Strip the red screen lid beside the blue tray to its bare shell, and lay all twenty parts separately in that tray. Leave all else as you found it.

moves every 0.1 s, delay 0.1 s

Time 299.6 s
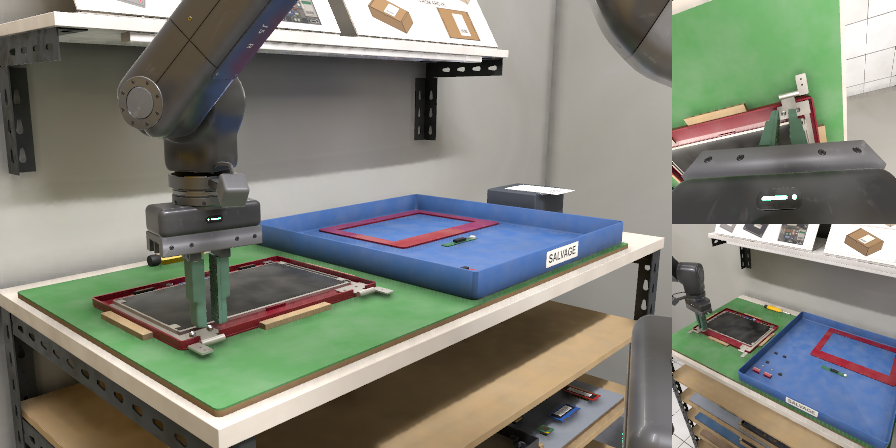C512 R464560416500600500408500461013e510428383

R501500500501554500500
R501500500500554500500
R501499500500554500500
R501499500500554500500
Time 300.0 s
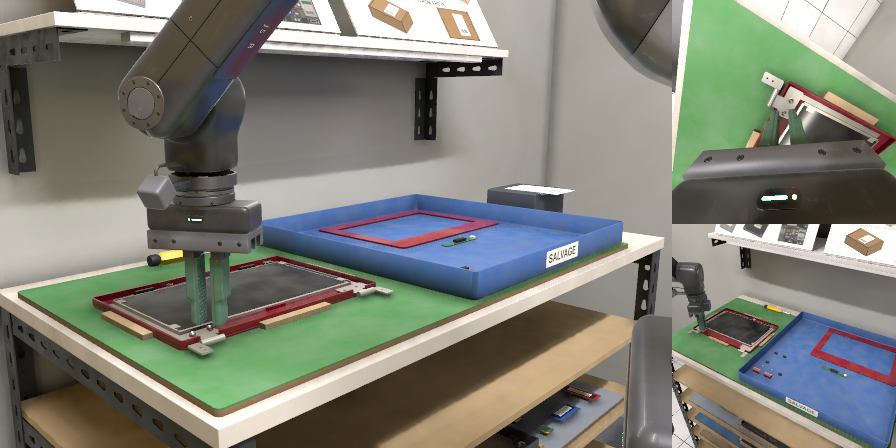C512 R464560416500600500409500541013e510428383

R501499499500554500500
R500500499500554500500
R500499500500554501500
R501499500500554501500
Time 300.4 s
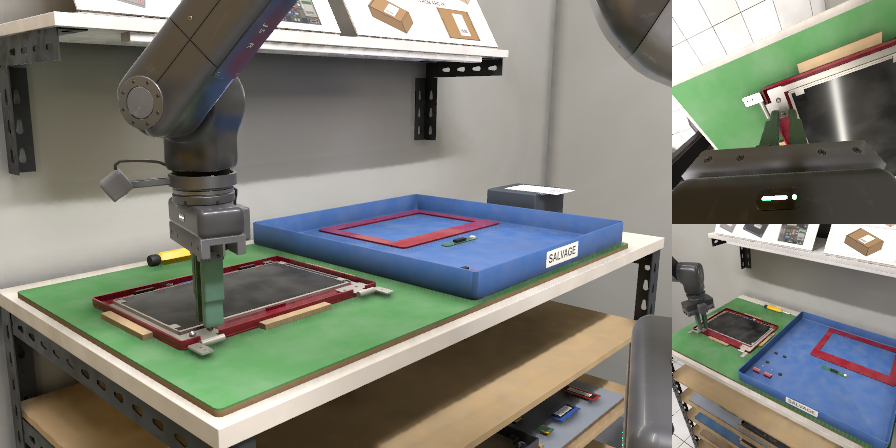C512 R464560416500600500469500595013e510428383

R501499500500554500500
R501500500500554500500
R501500500500554500500
R501501499500554500500
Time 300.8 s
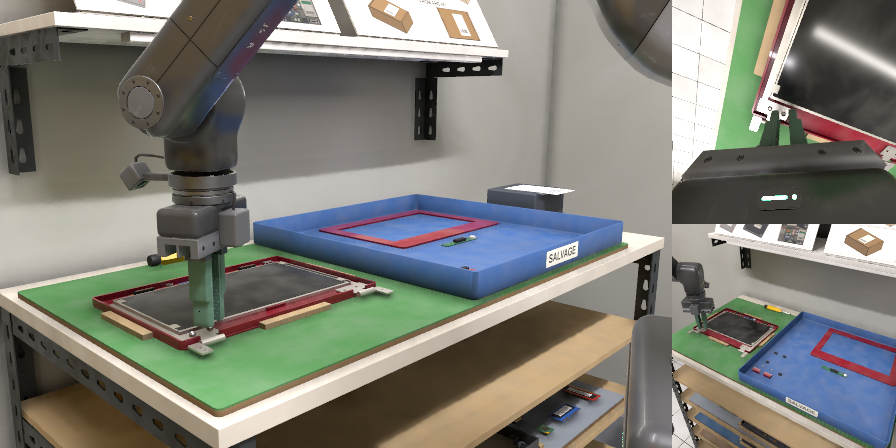C512 R464560416500600500550500587013e510428383

R501503499500550500500
R501503500500531500500
R501502500500511500487
hold
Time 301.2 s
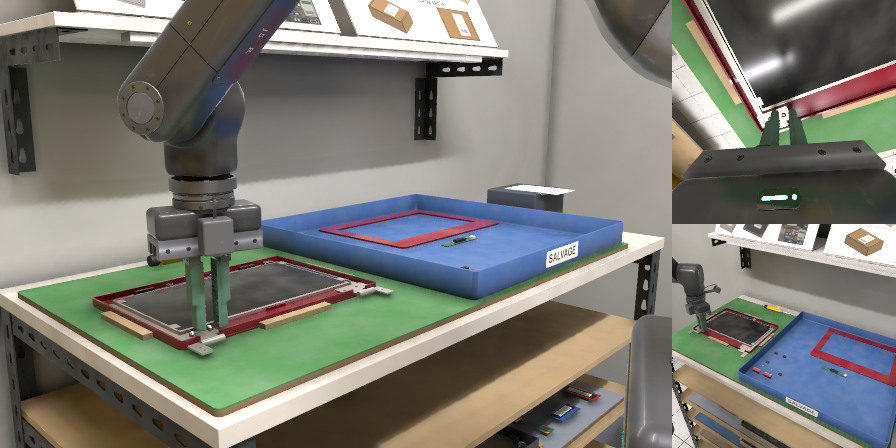C512 R464562416500600500589499545013e509429383

hold
hold
hold
hold
R501499499500475501500
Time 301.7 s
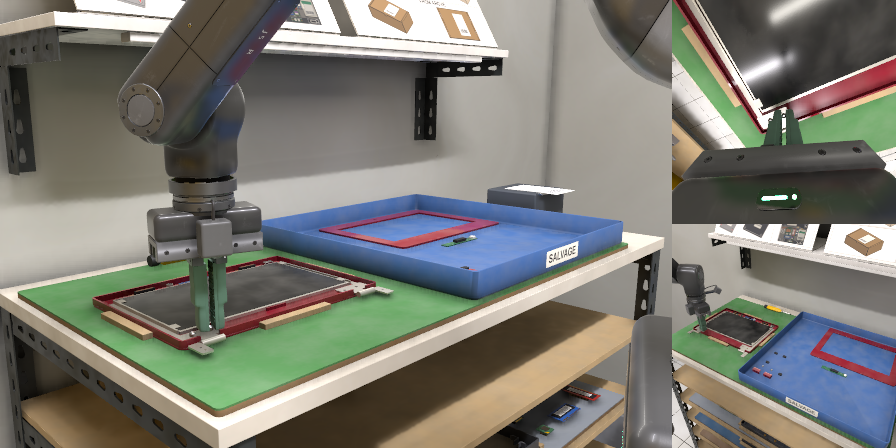C512 R464562416500600500590499544005e509429383

R501499499500450501500
R501499499500443500500
R501499500500443499500
R501499500500442499500
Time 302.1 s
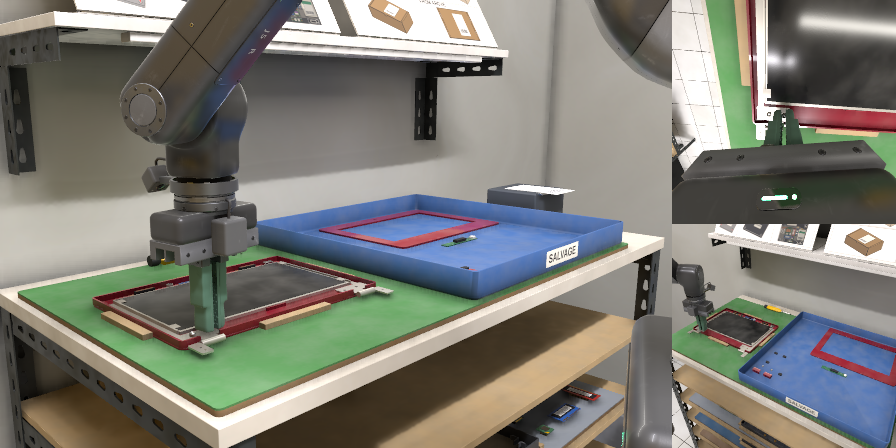C512 R464562416500600500539500592005e510429383

R501499500500442500500
R501499500500442500500
R501499500500442500500
R501499500500442500500
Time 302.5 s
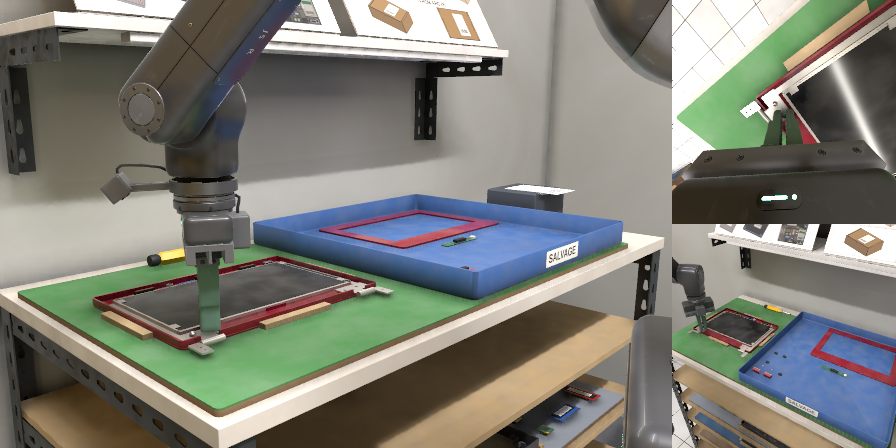C512 R464562415500600500453500588005e509429383

R501499500500443500500
R501499500500442500500
R501499500500442500500
R501499500500442500500
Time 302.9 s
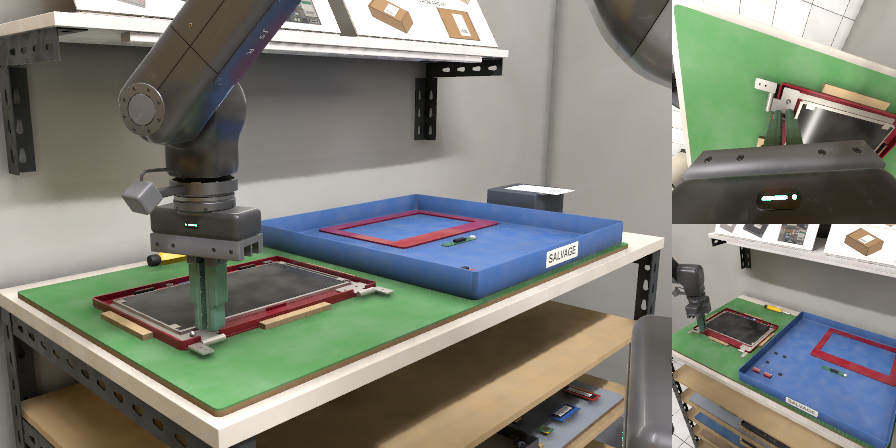C512 R464562415500600500402500520005e509429383

R500499500500442500500
R500499500500442500500
R501500500500446500500
R501500500500467500500
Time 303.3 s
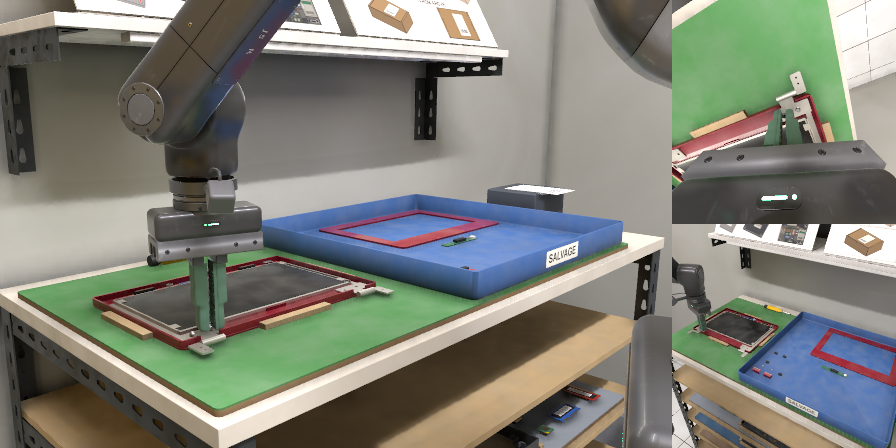C512 R464562416500600500423500437005e509429383

R501499499500489500500
hold
hold
R501497500
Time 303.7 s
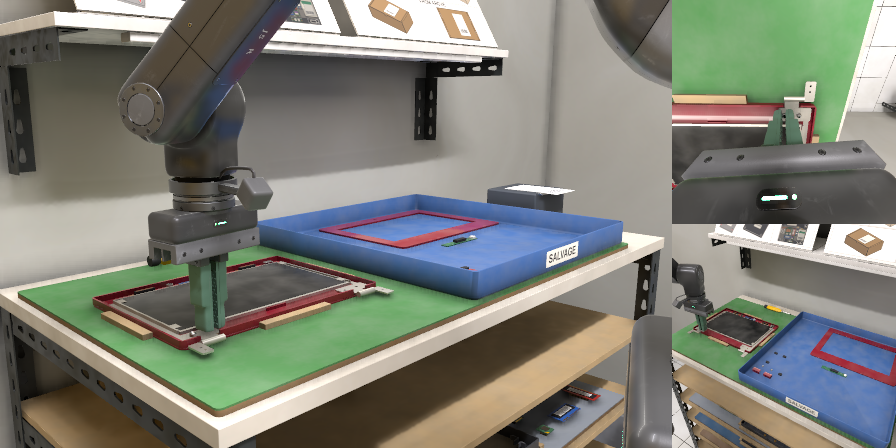C512 R464562415500600500436500423005e509429383

R501494500
R501490500
R501487500
R500490500
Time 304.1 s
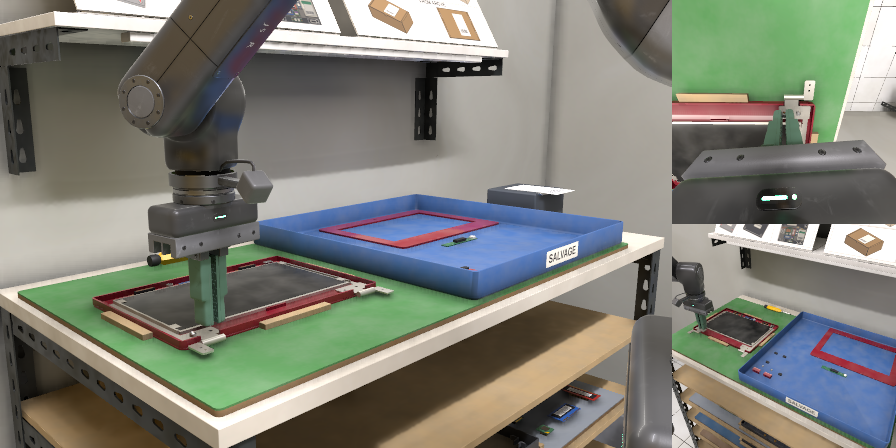C512 R464559415500600500436500423005e512427382

hold
hold
hold
R511497505500506501500
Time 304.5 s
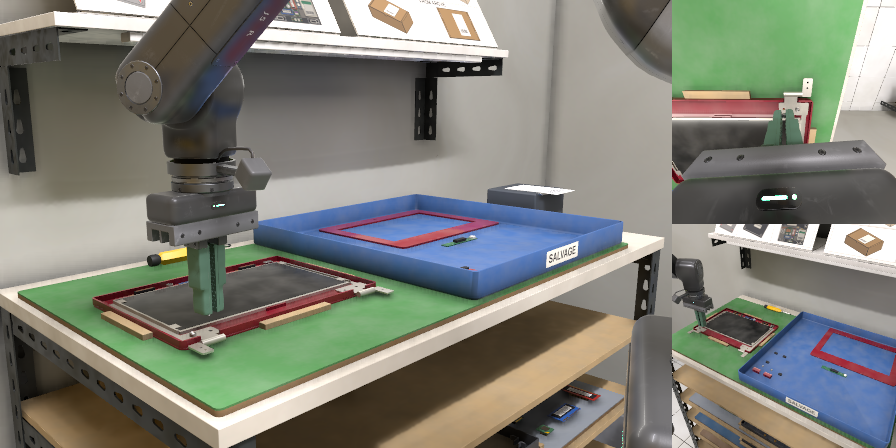C512 R464557416500600500436500423005e512427382

R522494512500513501500
R532491519500520500500
R539489523500526499500
R544489525500528500500
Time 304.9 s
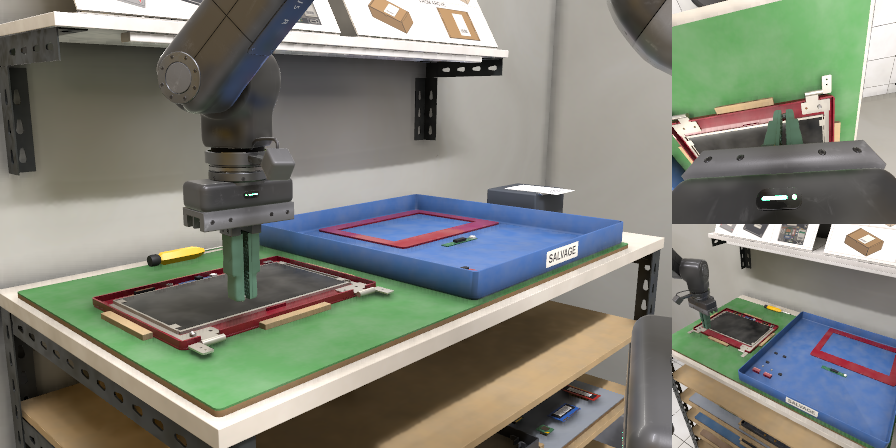C512 R477554423500600500416500445005e520422386

R545489526500529500500
R545490527500529499500
R546490526501528499500
R546491526501528500500
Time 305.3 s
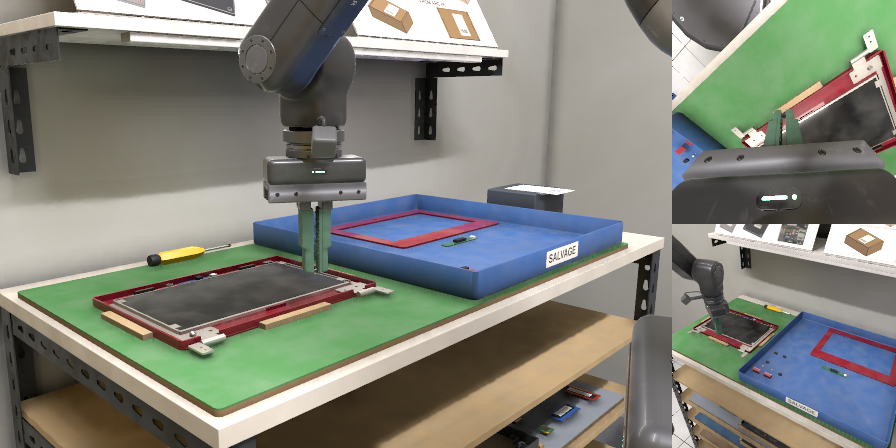C512 R497549435500600500401500487005e532416392

R546492526500528500500
R547494525500528499500
R547495525500528499500
R547498524500528500500
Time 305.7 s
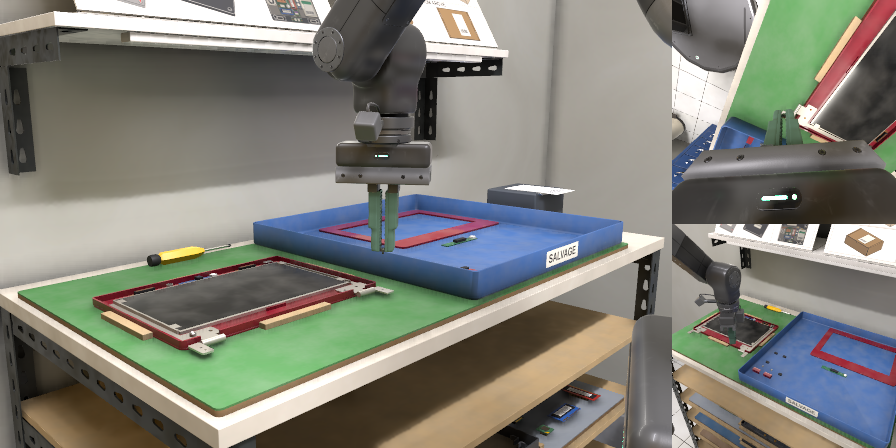C512 R518547447500600500405500530005e543413398

R547502523501528500500
R544508521501528499500
R540515517500527499500
R530522510500522499500
